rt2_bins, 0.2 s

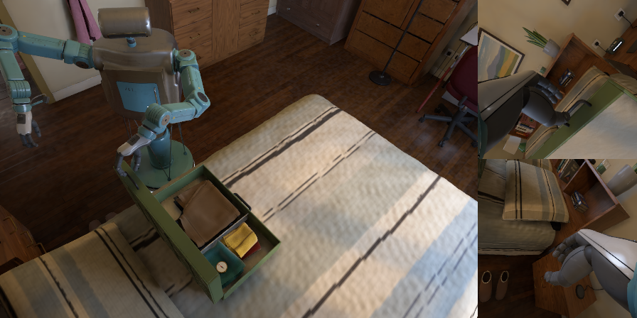R 472 -376 362, -7 0 -100, 100 0 -7, 36, tips 15 21 124, 21 72 125, 4 72 125. L 718 102 511, 39 -10 -92, -63 70 -34, 32, tips 15 -23 124, 21 -70 125, 4 -70 125. Base. Camera 1346 424 1409, -61 6 -79, 1 100 7

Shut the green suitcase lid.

0 128 128 128 128 128 128 157 128 128 128 128 128 128 128 128 128 129 128 124 128 128 128 188 128 125 128 128 129 128 128 129 128 128 128 128
